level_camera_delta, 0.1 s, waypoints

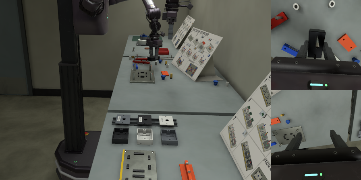R 181 234 1390, 0 100 0, -12 0 -99, 79. L 132 454 1819, 0 100 0, 65 0 -76, 39. Base. Camera 1390, 1 36 93, 100 -2 0

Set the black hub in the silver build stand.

R500500499500499501500 L477491456500478500461 B500500500
